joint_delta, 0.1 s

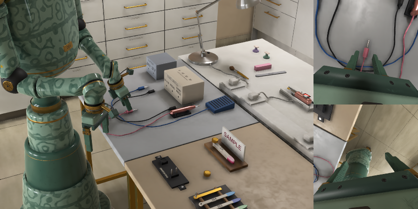R joints 4 0 -6 95 42 -122 48, 357 -205 159, 0 0 -100, 0 -100 0, 110. L joints -9 11 -30 86 8 -83 112, 271 214 44, 21 26 -94, 78 -63 0, 40. Torso joints 563. Base. Camera 1019 -1300 1044, -32 80 -51, 93 37 -1

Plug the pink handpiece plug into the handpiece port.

L510502496476496522495500 B500500500
